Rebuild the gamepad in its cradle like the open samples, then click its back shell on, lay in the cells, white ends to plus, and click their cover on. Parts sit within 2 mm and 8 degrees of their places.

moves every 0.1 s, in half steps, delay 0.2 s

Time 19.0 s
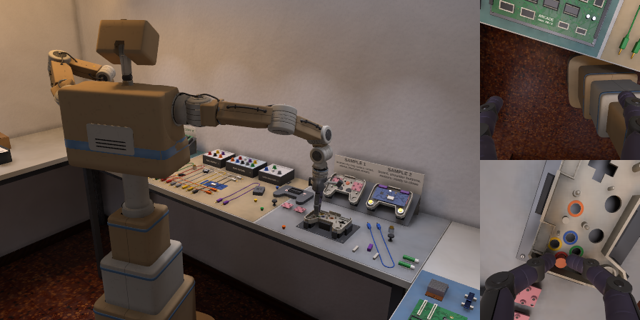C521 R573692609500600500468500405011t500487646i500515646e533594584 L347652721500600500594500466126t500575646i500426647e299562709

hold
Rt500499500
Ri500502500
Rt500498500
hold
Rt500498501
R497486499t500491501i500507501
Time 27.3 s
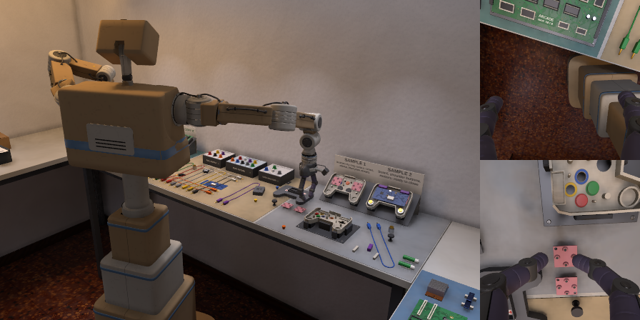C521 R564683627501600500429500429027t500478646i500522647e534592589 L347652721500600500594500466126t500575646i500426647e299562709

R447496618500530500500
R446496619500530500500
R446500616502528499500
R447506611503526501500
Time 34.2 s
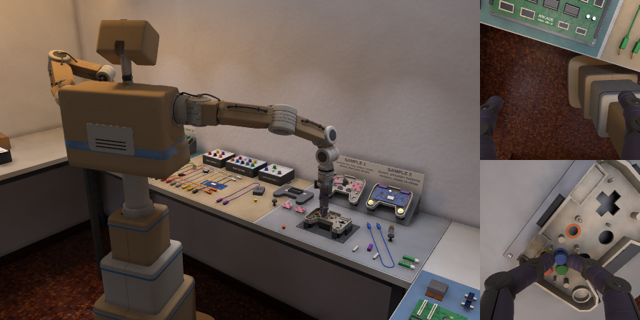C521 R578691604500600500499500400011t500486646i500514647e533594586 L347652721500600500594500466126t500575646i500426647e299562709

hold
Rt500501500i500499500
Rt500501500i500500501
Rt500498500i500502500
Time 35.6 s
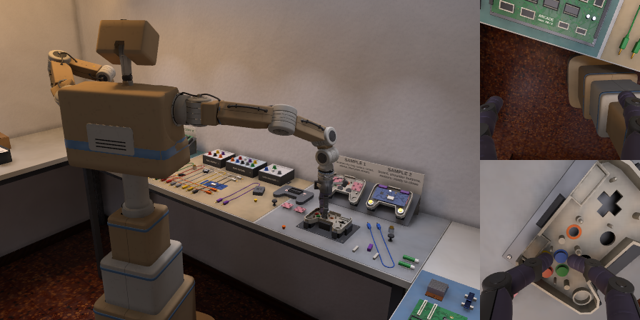C521 R578692604500600500499500400016t500484646i500516646e533594587 L347652721500600500594500466126t500575646i500426647e299562709

R432466546500514500500i500501500
R406480564500520500500i500499500
R393490573500526500500i500499500
R386494578501532502500
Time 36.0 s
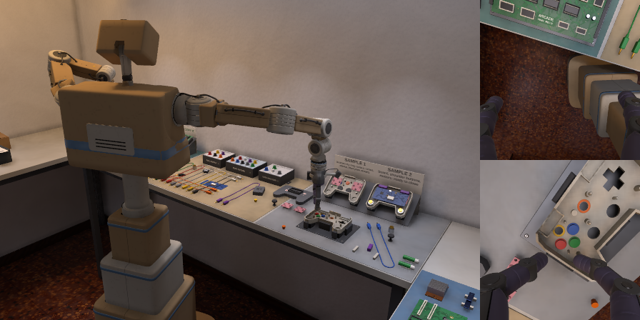C521 R569684610501600500492500400028t500478646i500523647e532593580 L347652721500600500594500466126t500575646i500426647e299562709

R385496580501536502500
R385498580502536503500
R386498578501536504500
R384502579499536503500e518492580
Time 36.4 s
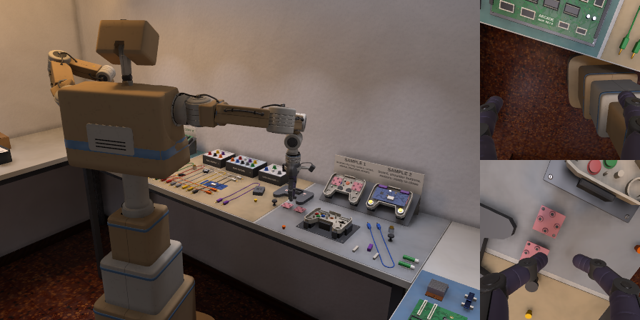C521 R547683626502600500470500405027t500478646i500522647e531592579 L347652721500600500594500466126t500575646i500426647e299562709

R388506577501534502500e514490595 Le501498502
R398518567501528502500e510494600
R416532555501522502500
R443540537499514503500
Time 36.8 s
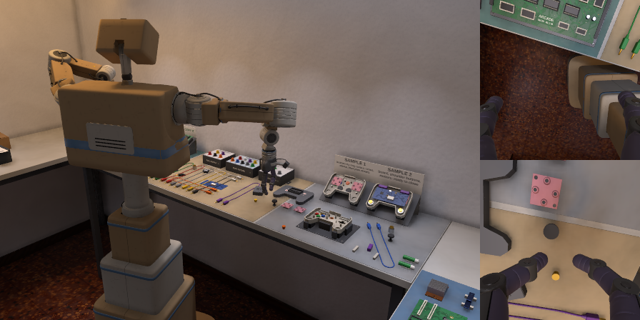C521 R525684643501600500448501414027t500478646i500522647e535591594 L347652721500600500594500466126t500575646i500426647e299561709

R467538520501510502500
R486524507
hold
hold
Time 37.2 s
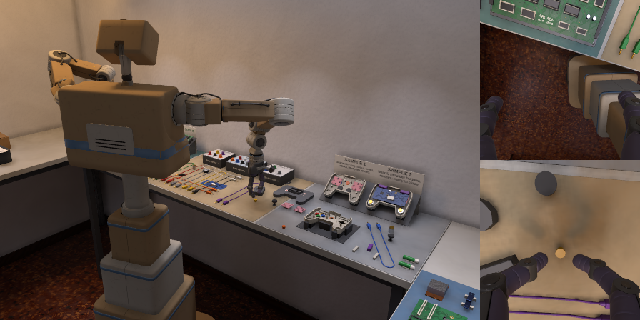C521 R515692650501600500440500420027t500478646i500522647e535593609 L347652721500600500594500466126t500575646i500426647e299562709

hold
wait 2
R501498497
hold
hold
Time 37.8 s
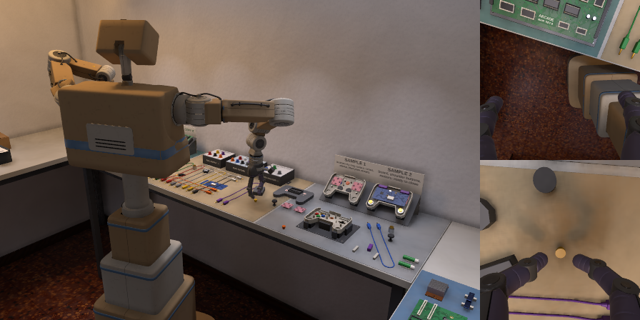C521 R514693650500600500440500420027t500478646i500522647e535594609 L347652721500600500594500466126t500575646i500426647e299562709

hold
R496508498t500505500i500495500
R496520498
R497522499t500505500i500495500
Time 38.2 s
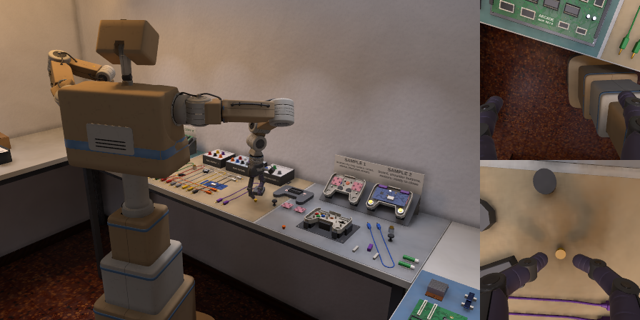C521 R515693650500600500440500420027t500478646i500522647e535594609 L347652721500600500594500466126t500575646i500426647e299562709

R497518499t500505500i500494500
R497508499t500505500i500495500
Rt500505500i500494500
R499498498i500497500
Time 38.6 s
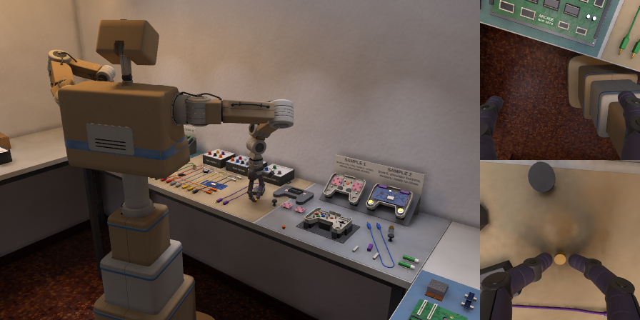C521 R514697650500600500440500420016t500484646i500516647e534596611 L347652721500600500594500466126t500575646i500426647e299562709

Rt500501499i500498499
hold
hold
hold
hold
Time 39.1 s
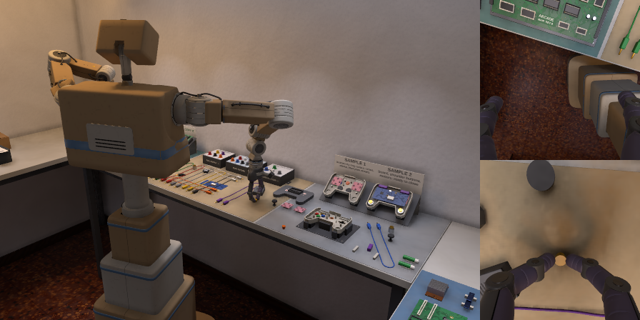C521 R514698650500600500440500420011t500486646i500514647e534596611 L347652721500600500594500466126t500575646i500426647e299562709

R499490498
R502478496
R514456488
R530438477
R563436457
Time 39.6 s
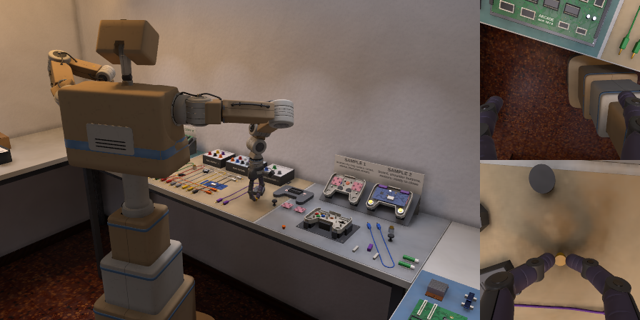C521 R515695649500600500440500420011t500486646i500514647e534595610 L347652721500600500594500466126t500575646i500426647e299562709

R589452439498500501500
R607472430
R612488426
R612496426
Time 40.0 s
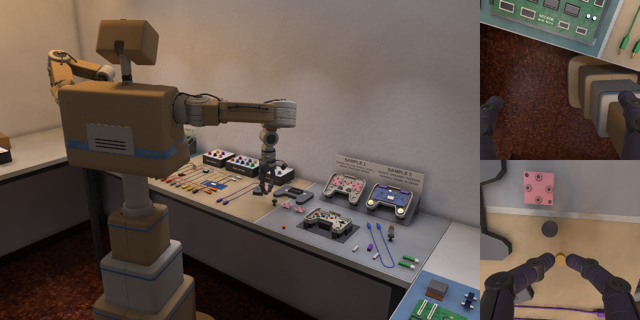C521 R529684640500600500440500420011t500486646i500514647e535592595 L347652721500600500594500466126t500575646i500426647e299562709

R612498426
R612498426
R610498427
R604500432
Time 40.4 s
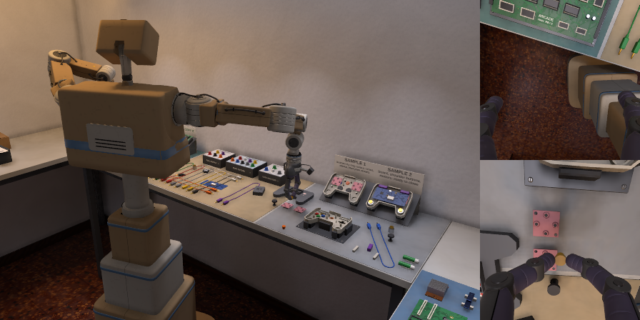C521 R552684625499600500440499420011t500486646i500514647e532592582 L347652721500600500594500466126t500575646i500426647e299562709

R592502440
R571506454
R549506469
R526504485
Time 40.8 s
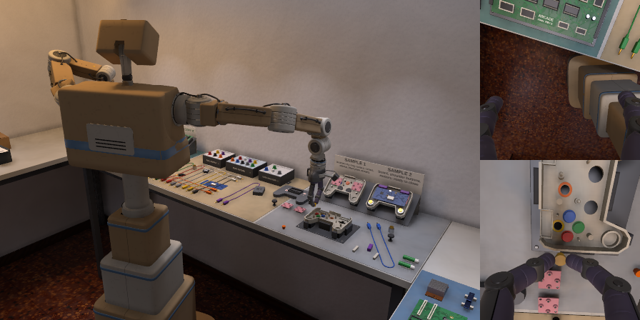C521 R573685612499600501440500420011t500486646i500514647e533593583 L347652721500600500594500466126t500575646i500426647e299562709

hold
hold
hold
R497496499
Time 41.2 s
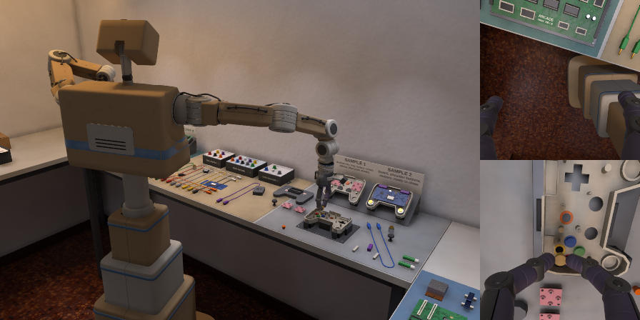C521 R578686609500600500440500420011t500486646i500514647e534593588 L347652721500600500594500466126t500575646i500426647e299562709

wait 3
R496506501
R496516501
R496520501
R497516499
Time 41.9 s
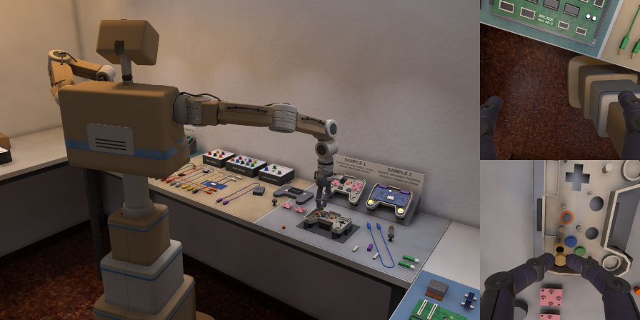C521 R578687609500600500440500420011t500486646i500514647e534593588 L347652721500600500594500466126t500575646i500426647e299562709

R496512498
R496508498
R497504499
hold
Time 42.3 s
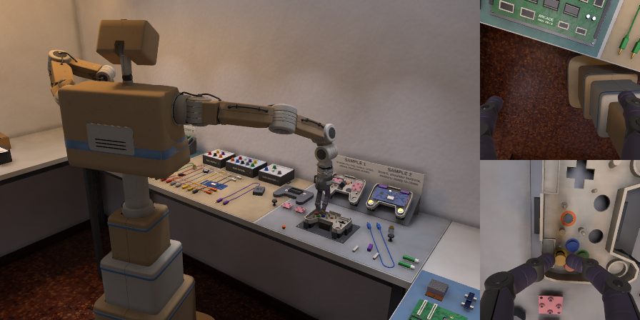C521 R578691609500600500440500420011t500486646i500514647e534595589 L347652721500600500594500466126t500575646i500426647e299562709

hold
hold
Rt500501500i500499500
Rt500501500i500499500
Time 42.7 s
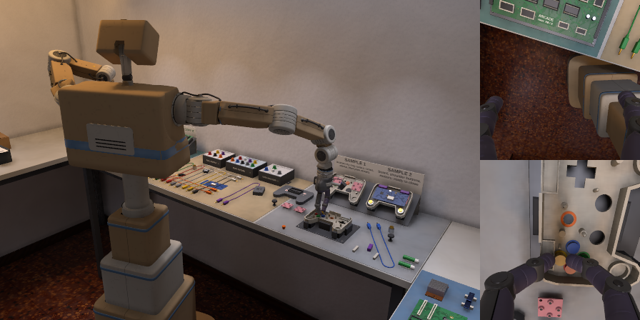C521 R578692609500600500440500420011t500486646i500514647e534595590 L347652721500600500594500466126t500575646i500426647e299562709

Rt500498500i500502500
Rt500497500i500503500
hold
Ri500501500
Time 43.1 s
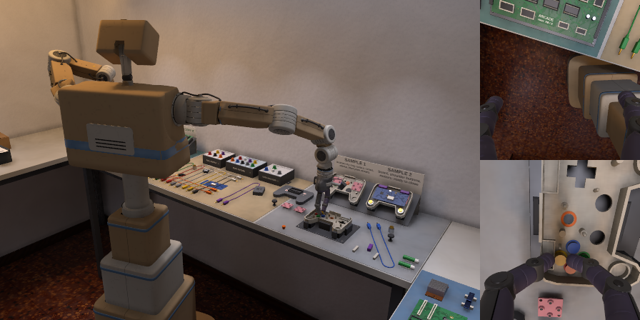C521 R578692609500600500440500420013t500485646i500515647e534595590 L347652721500600500594500466126t500575646i500426647e299562709

hold
hold
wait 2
R496474498t500494500i500506500
R492452496i500505500
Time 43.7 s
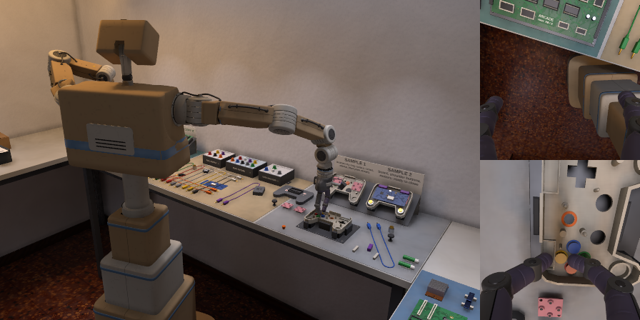C521 R578692609500600500440500420016t500484646i500516647e534595590 L347652721500600500594500466126t500575646i500426647e299562709

R467452484500496500500
R436468471500494500500
R410482460500490500500
R395490453501486502500
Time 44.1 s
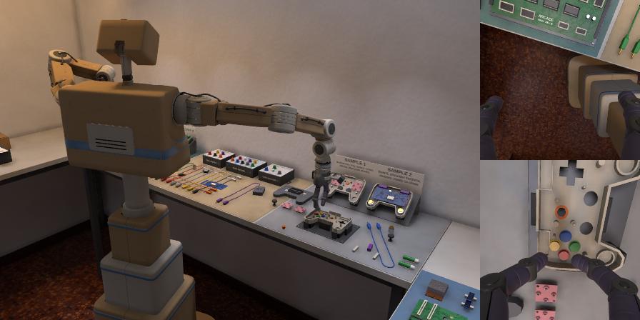C521 R574685607500600500441500419026t500478646i500521647e533593584 L347652721500600500594500466126t500575646i500426647e299562709

R390500452501484502500
R392510452501486502500
R407522459501488502500
R426532466499490503500
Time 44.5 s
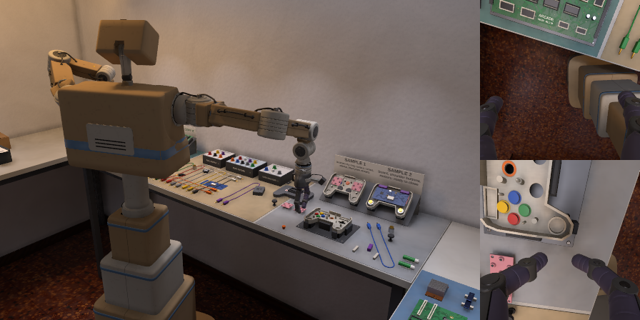C521 R553684598501600500449501414027t500478646i500521647e524592563 L347652721500600500594500466126t500575646i500426647e299562709

R451536478499492503500
R469536487
R486520493
R495506496
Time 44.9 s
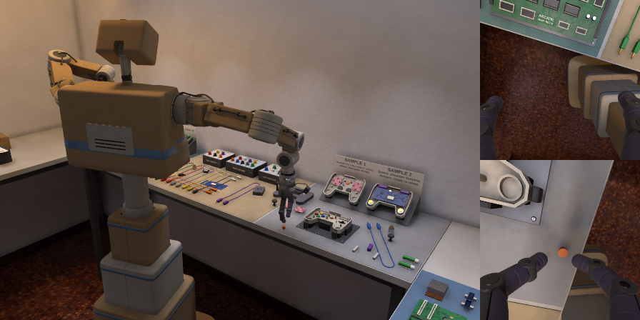C521 R540691592500600500455500411027t500478646i500521647e517591554 L347652721500600500594500466126t500575646i500426647e299562709

hold
hold
R498508501t500505500i500494500
R499520503
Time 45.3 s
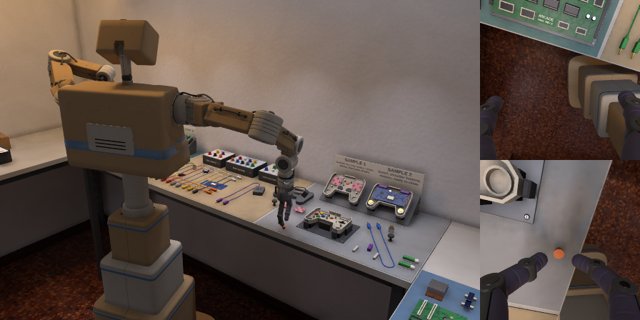C521 R539693592500600500455500411027t500478646i500521647e517592554 L347652721500600500594500466126t500575646i500426647e299562709

R500524500t500505500i500494500
R499518498t500505500i500494500
Rt500505500i500494500
R497500499t500505500i500494500
